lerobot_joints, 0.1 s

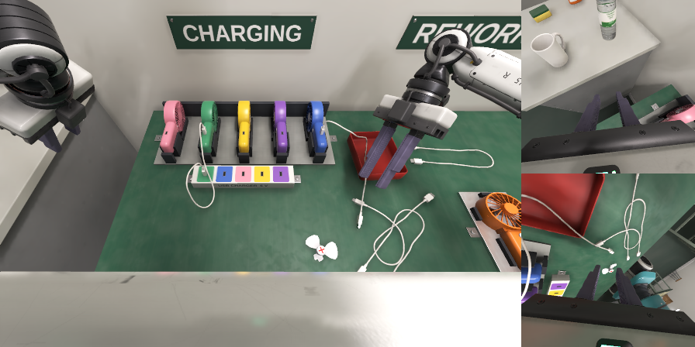R joints 71 48 -77 77 -66 106 -76, 391 -249 111, -56 34 -76, -82 -39 43, 38. L joints 98 61 -99 121 -115 109 126, 435 393 195, 20 54 -82, 94 -34 0, 38. Torso joints 377. Base. Head 0 58. Camera 139 0 531, 53 0 -85, 0 -100 0
{"right_j1.pos": 70.8, "right_j2.pos": 48.0, "right_j3.pos": -76.8, "right_j4.pos": 76.8, "right_j5.pos": -66.3, "right_j6.pos": 106.3, "right_j7.pos": -76.0, "right_grip.pos": 30, "left_j1.pos": 98.2, "left_j2.pos": 60.8, "left_j3.pos": -98.5, "left_j4.pos": 121.2, "left_j5.pos": -115.1, "left_j6.pos": 109.1, "left_j7.pos": 126.0, "left_grip.pos": 29, "t1.pos": 376.7, "forward.pos": 0.0, "left.pos": 0.0, "turn_left.pos": 0.0, "pan.pos": 0.0, "tilt.pos": 58.0}

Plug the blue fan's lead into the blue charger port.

{"right_j1.pos": 70.0, "right_j2.pos": 47.2, "right_j3.pos": -77.9, "right_j4.pos": 77.3, "right_j5.pos": -66.9, "right_j6.pos": 107.6, "right_j7.pos": -92.2, "right_grip.pos": 30, "left_j1.pos": 98.2, "left_j2.pos": 60.8, "left_j3.pos": -98.5, "left_j4.pos": 121.2, "left_j5.pos": -115.1, "left_j6.pos": 109.1, "left_j7.pos": 125.9, "left_grip.pos": 29, "t1.pos": 376.2, "forward.pos": 0.1, "left.pos": 0.2, "turn_left.pos": 0.0, "pan.pos": 0.2, "tilt.pos": 58.0}
